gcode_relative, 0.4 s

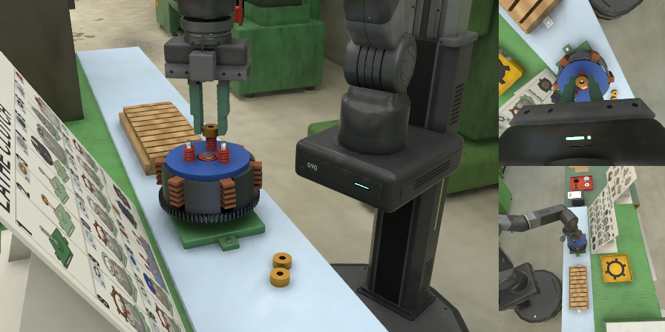R 547 34 143, 0 0 -100, -60 80 0, 23. Base. Camera 1024 594 429, -64 -64 -43, -71 70 0

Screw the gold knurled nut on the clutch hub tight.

G91 G1 X0.4 Y-0.3 Z-0.2 A0.0 B0.0 C-8.6 S38.5
